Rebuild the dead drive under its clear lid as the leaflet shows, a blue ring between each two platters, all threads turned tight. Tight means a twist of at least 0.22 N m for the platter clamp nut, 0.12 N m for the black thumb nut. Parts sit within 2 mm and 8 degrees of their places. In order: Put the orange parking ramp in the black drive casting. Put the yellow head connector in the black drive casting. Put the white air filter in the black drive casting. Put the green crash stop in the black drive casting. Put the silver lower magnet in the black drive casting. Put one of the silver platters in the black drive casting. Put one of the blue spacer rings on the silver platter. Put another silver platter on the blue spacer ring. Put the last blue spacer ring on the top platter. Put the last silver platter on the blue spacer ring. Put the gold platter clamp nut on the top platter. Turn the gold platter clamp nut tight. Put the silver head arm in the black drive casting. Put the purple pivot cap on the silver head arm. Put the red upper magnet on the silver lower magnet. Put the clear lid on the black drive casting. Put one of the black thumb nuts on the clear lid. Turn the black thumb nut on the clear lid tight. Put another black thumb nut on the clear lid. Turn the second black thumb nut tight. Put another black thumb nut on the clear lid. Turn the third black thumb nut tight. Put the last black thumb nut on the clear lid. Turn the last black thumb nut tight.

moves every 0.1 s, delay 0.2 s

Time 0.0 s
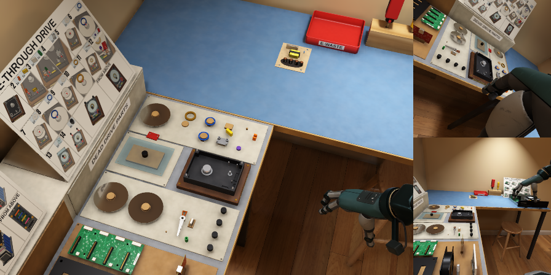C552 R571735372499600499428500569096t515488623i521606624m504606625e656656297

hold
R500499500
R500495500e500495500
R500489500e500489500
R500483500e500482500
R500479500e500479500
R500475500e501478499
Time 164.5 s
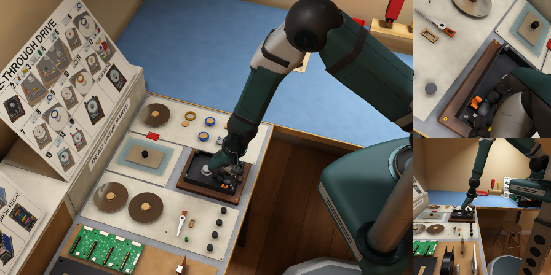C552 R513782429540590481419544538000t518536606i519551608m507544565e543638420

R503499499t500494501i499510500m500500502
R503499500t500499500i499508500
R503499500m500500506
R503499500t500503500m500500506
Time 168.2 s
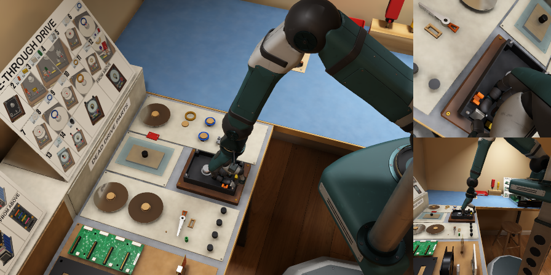C552 R514782428546586478422551536006t517531609i518559607m507543573e542639420

R499500501t501505495
R499499500500501501500t501506495
R500499500t501506495
R501498500500500501500t501506495
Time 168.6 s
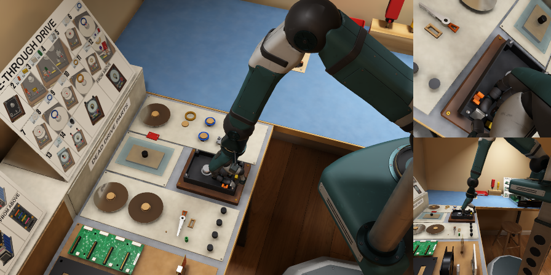C552 R515782428545587479421550537006t517531608i518560608m507544574e543639420

R501498500t501506495i499501500
R502499499t500501499i499500500
R502499499499500499500t500498503i500499500
R501499499499500497500
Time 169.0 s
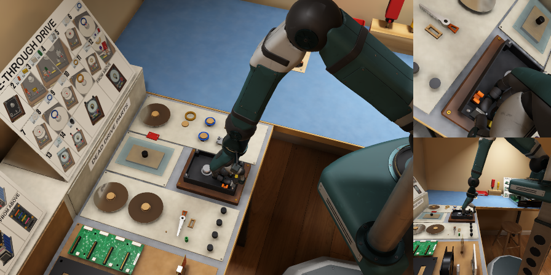C552 R515781428544587479421549537001t518537603i518562608m507544574e543638420

R499500500498500496500t500498503
R499500500498500496500
R499500501499500497500t500499500
hold
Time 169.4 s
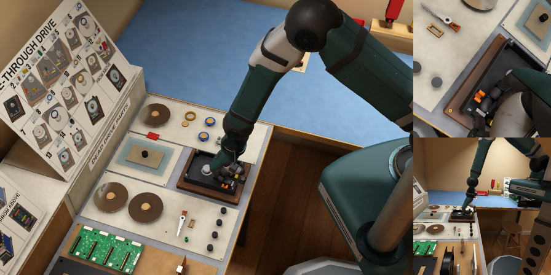C552 R515781428548585477424553536003t518534607i518561608m507544574e543639420

hold
hold
Rt500505500i501495500
hold
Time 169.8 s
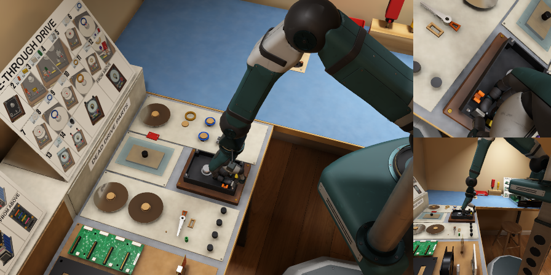C552 R515781428549584477424554536004t518533606i518561608m507544574e543639420

R500501500i501495500
Ri500495499
Ri500495499
Rt500497500i500499500
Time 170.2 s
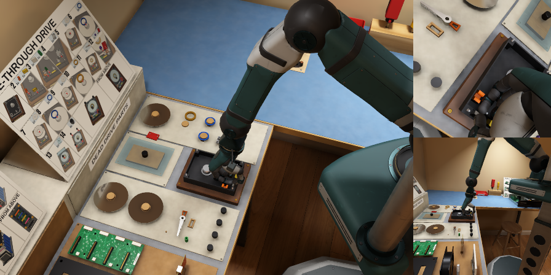C552 R515781428549584477424554536000t518538606i519555608m507544574e543639420

Rt500500498i500499499m500500499
Rt500502497i500498498m500500497
Rt500504498i501496498
R499500500m500500497
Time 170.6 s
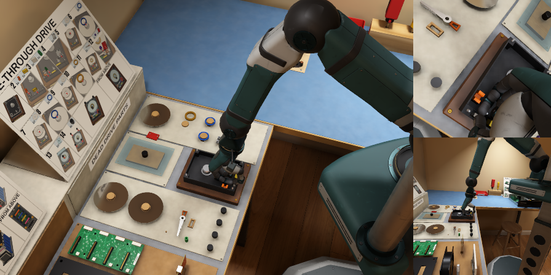C552 R515781428549584477424554536000t518537606i519553607m507544573e543639420

R499501501m500500497
R498502501m500500497
Rm500500497
R498501501500500501500m500500497
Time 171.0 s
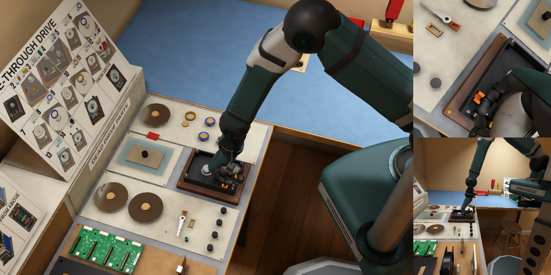C552 R515782428549584477424554536000t518536606i520552607m507544569e542640420

R499501501
R499501501501500502500m500500497
R499501501
R499501500501500502500
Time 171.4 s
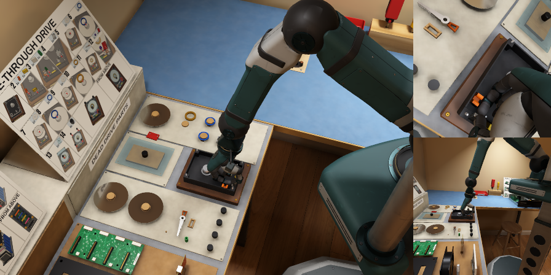C552 R514782429548585477423553536000t517537606i520552608m507544566e542640421

R499501500
hold
R500501501500500501500
hold
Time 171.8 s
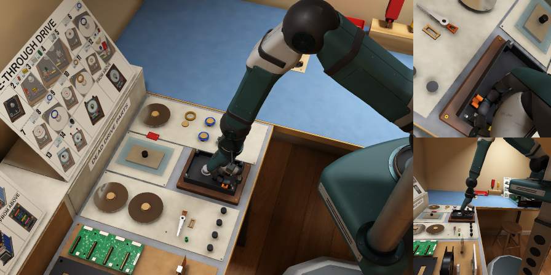C552 R513782429546586478422551536000t517537606i519553608m507544565e542640420

R500500500
hold
hold
R501500500501500503500
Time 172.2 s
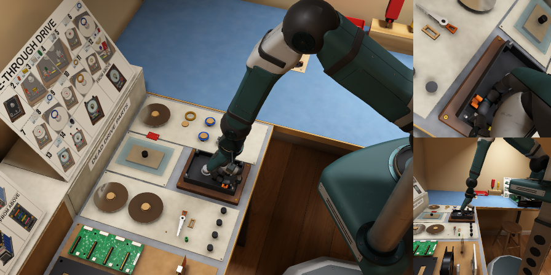C552 R513782429546586478422551537000t517537606i519553608m507544565e542640420

R501500500503500506500
R501499500504500508500
R501499500504500508500
R502500499503500507500
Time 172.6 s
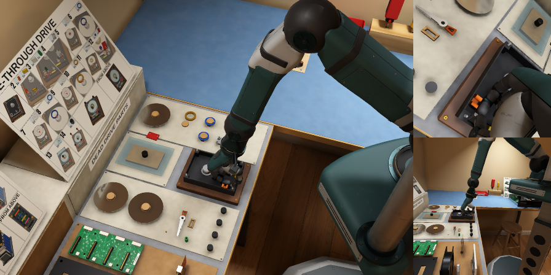C552 R513782429540590481419544538000t517537606i519553608m507544565e543639420

R502500499502500506500
hold
R501501500500500500500
hold
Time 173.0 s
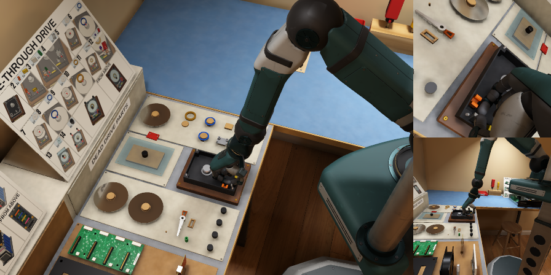C552 R513782429532593484416536540000t517537606i519553608m507544565e543638420

hold
R502501500499500498500
R502500500498500496500
R502501499497500494500
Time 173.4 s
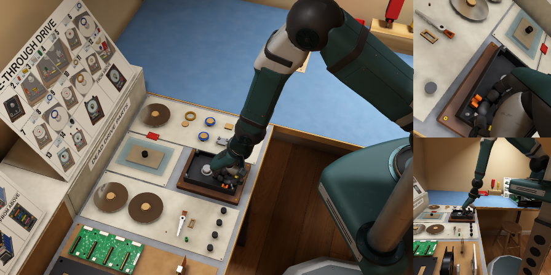C552 R513782429534593483416538539000t517537606i519553608m507544565e543638420

R501501499497500493500t501503499m500501500
R501501499496500492500
R502501500496500492500
R502501500497500493500
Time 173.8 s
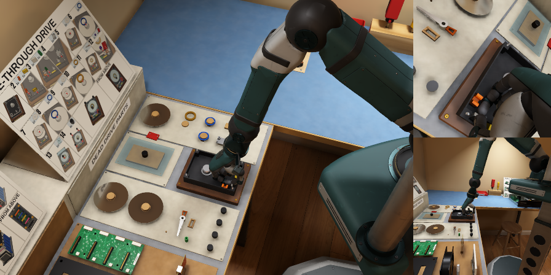C552 R514782429542588480420547538000t517537606i519553608m507544564e543639420

R501501500498500495500
R501501500499500497500
hold
hold
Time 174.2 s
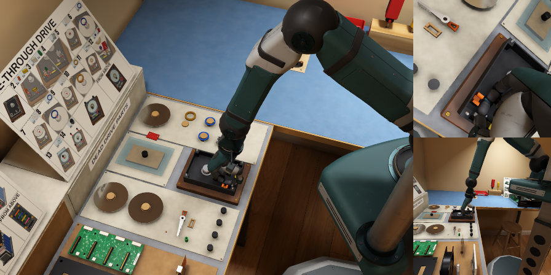C552 R514782428549584477424554536000t518537606i520553607m507545564e542640421

R501500500t501503499i500498499
R501499500t500501500i500499500
R502498499t500499500i500501500
R502498499t500496500i500503500
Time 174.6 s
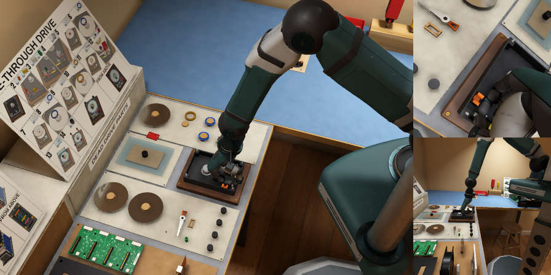C552 R514782428549584477424554536000t518537606i519553607m507545564e542640421

R502498499t500494501i500505500
R502498500
R503498500t500498500i500504500
R503498499t500501499i499503500m500499505
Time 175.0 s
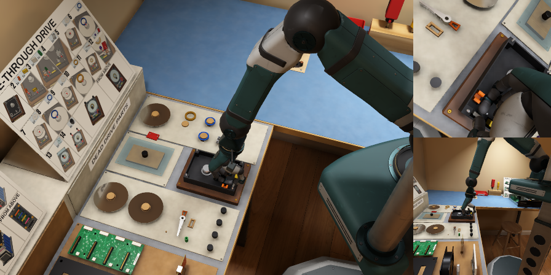C552 R515781428549584477424554536004t518532607i519557607m507545564e543639420

Rt500502499m500500506
R501500499m500500506
R501500500m499500505
Ri500501500
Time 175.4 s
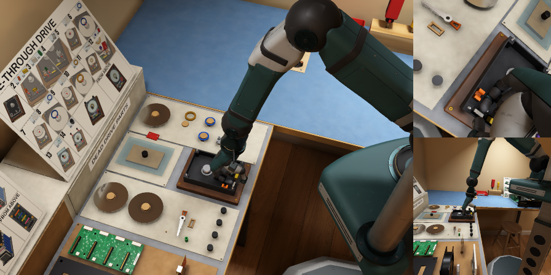C552 R516781428549584477424554536004t518533606i518560607m507544570e543639420

hold
Rm500500501
R500499500t500496500i499503500
R500494500m500500501
R500489500
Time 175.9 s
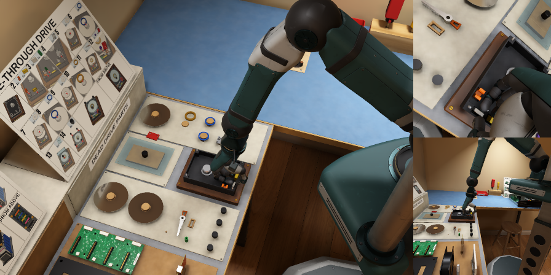C552 R516781428549584477424554536005t518533606i518561607m506544574e543639420

R499488498
R496490495500499501500i500501500
R489493487502495504500
R482494478503492507500
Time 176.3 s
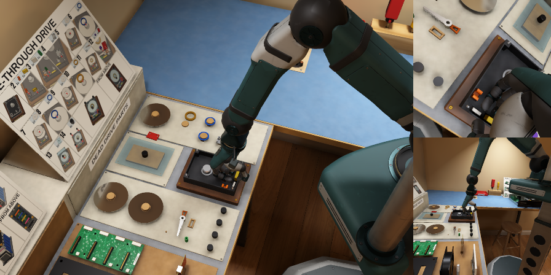C552 R516777427549584477424554536009t518530606i518564607m506544574e545635419

R475497468503489509500
R470499463504487511500
R467501459504487513500
R467502458503487514500
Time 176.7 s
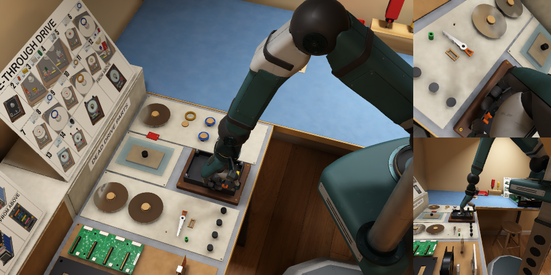C552 R506775416541590488413543526010t518530606i518564608m506544574e543634410

R467503457502488514500
R466505457502488513500
R469509461501490512500
R476513468501492510500
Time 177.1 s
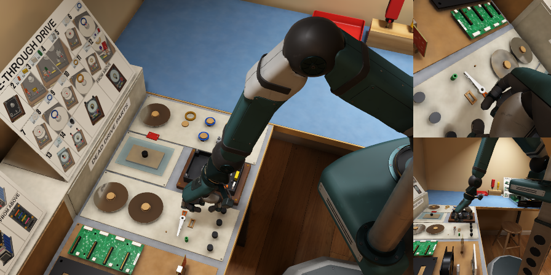C552 R491777400525597497404525511010t518530606i518564608m506544574e539637399

R485516479500495508500
R492517488
R497511495500499502500
R499504498
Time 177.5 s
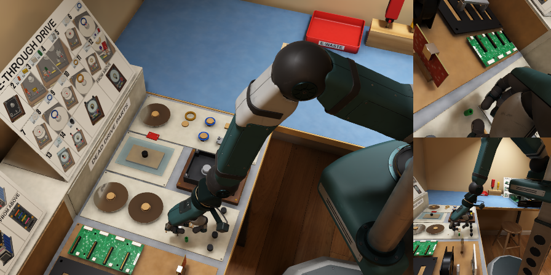C552 R484783391515599500401515503010t518530606i518564608m506544574e534643393

hold
hold
R497503500
R495506500
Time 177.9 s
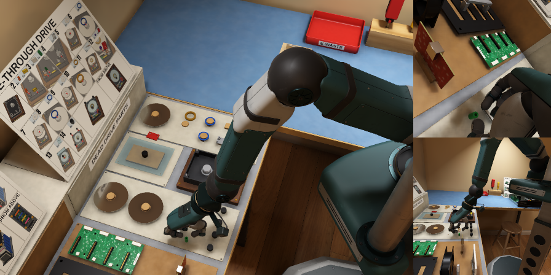C552 R483784391514599500401514502010t518530606i518564608m506544574e533644393

R496508500
R499509500
R500506500
hold
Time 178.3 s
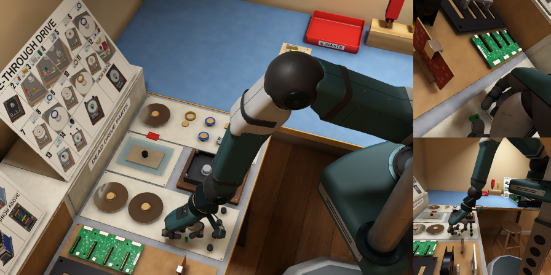C552 R482787390514599500401514502010t518530606i518564608m506544574e532647393

R500500500
hold
Rt500505500i500495500
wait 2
Ri501495500
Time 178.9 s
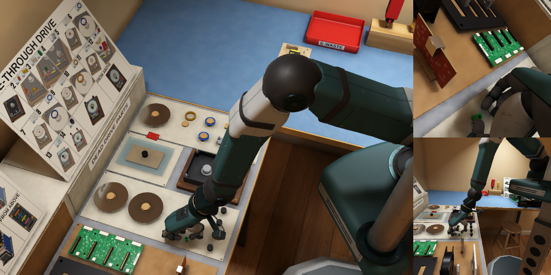C552 R482787390514599500401514502006t518532606i518562608m506544574e532648393

Rt500501500i501495500
Rt500501500i501495500
Rt500502500i500495500
Rt500503500i500495500
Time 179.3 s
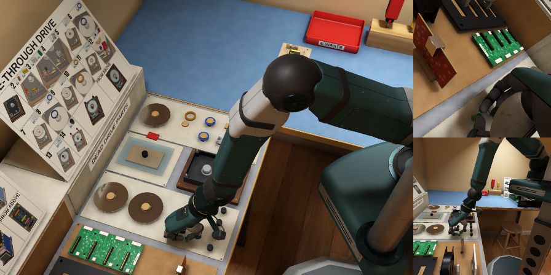C552 R482787390514599500401514502000t518535606i519557608m506544574e532648393

Rt500499500i500499499
Rt500502498i500497497m500500498
R500500500i501497497m500500497
R501494501t501504498m500500497
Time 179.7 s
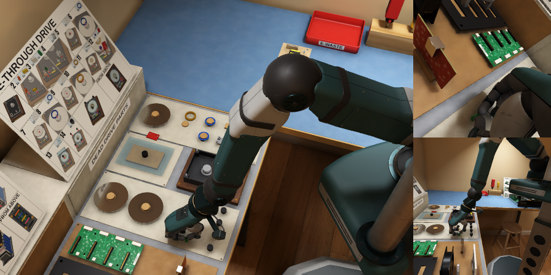C552 R482787390514599500401514502000t518535607i519554608m506544574e532648393

R502489502m500500497
R503488504500501500500m500500497
R506491507500502500500i500497499m500500497
R512490516500504500500m500500497
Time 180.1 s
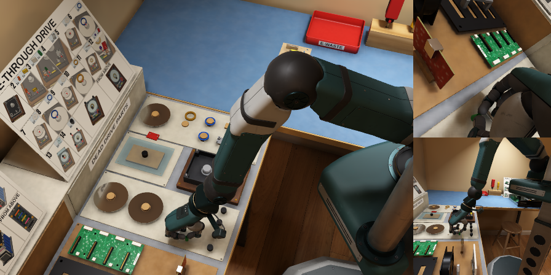C552 R482785391514599500401514502000t518535606i519554607m506544570e533645393

R519489526500506500500
R527488536500509500500t500504498m500500497
R531489543500511500500
R534490547500513499500
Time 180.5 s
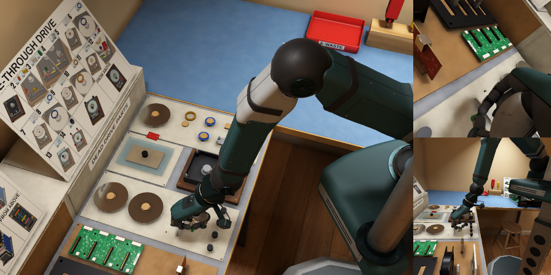C552 R488780398514599499401514509000t518535606i519554608m506544567e537639399

R535491548500514499500
R535492548500514499500
R533493546500513500500
R528498540500512500500
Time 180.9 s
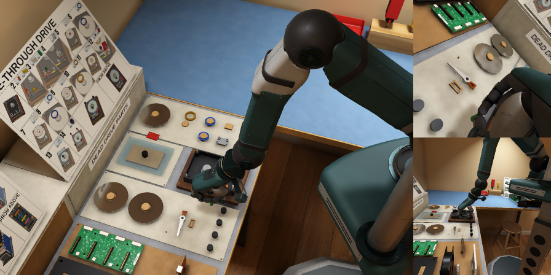C552 R502776416513599496405514527000t518535606i519554608m506544565e543634411

R522503531500509500500
R514506520500505499500
R507506510
R502504504500501500500
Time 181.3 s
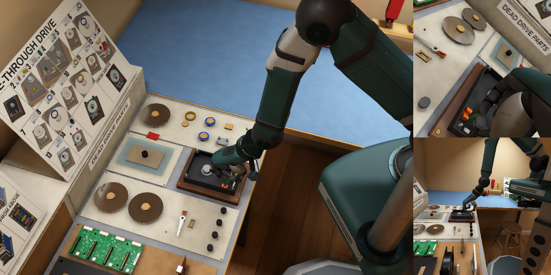C552 R512776430513599494410514541000t518535606i519554608m506544565e547633419

hold
R501500502501500500500
hold
hold
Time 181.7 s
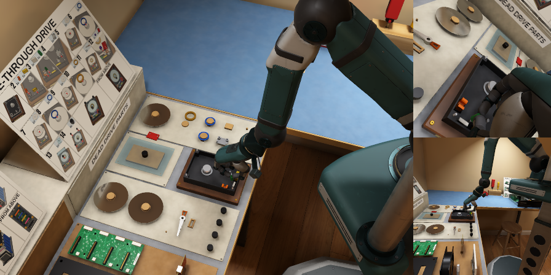C552 R513777432513599493411514543000t518535606i519554608m506544565e546634420

R500501500500502503500
R501502500501503505500
R501504500
R501506500500501502500
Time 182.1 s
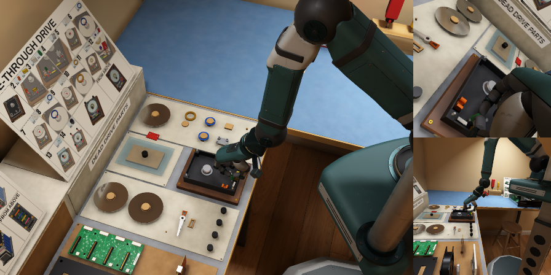C552 R513778432510599494411512544000t518535606i519554608m506544565e546635421

R499507500
R500507500
hold
hold
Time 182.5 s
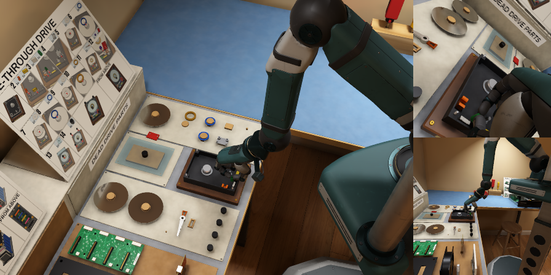C552 R513780432507600494411509545000t518535606i519554608m506544565e544638422

hold
Rt500502499i501498499
Rt500500499i500499500
Rt500498500i500502500
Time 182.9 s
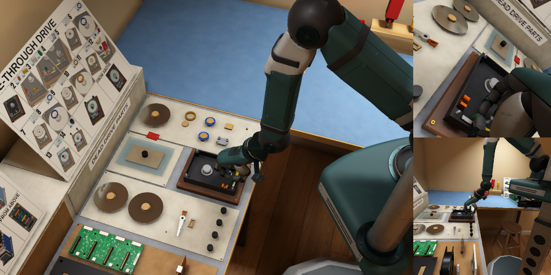C552 R513781432507600494411509545000t518535606i519554608m506544565e544638422

Rt500495501i499505500
Rt499490501i498514500m500500502
Rt498485501i497519500m500500505
Rt499490501i498514499m500500506
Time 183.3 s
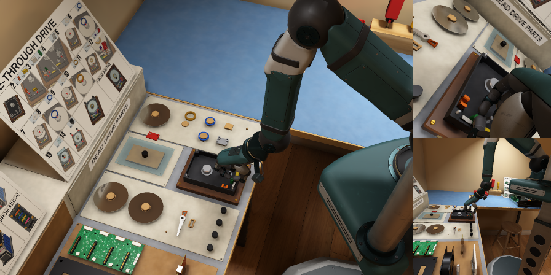C552 R513781432507600494411509545004t518532606i518558608m506544565e544638422

Rt499494500m500500506
Rm500500504
Rt500499499m500500503
hold
